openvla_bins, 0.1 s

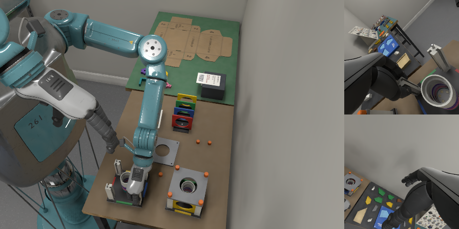R -159 32 498, -3 65 76, 92 31 -23, 96, tips 15 -12 123, 21 106 124, 4 106 125. L -124 277 954, -2 65 76, 20 -74 64, 16, tips 15 -29 124, 21 -60 125, 4 -60 125. Base. Camera 997, 3 -65 -76

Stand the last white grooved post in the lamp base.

128 128 128 128 128 128 255 128 128 128 128 128 128 128 128 128 128 128 128 128 128 128 49 128 128 128 128 128 128 128 127 128 128 128 128
